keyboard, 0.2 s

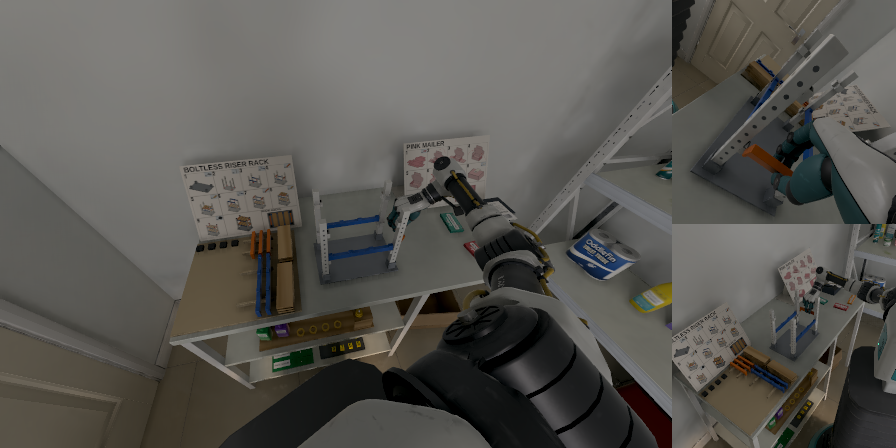R 213 566 542, -21 98 3, -96 -20 -18, 7, tips 15 36 124, 24 58 125, 7 58 125, -10 43 56, -22 41 51. Base. Camera 712, 0 71 70, 100 0 0

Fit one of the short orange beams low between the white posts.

> a4 s1 e2 x7
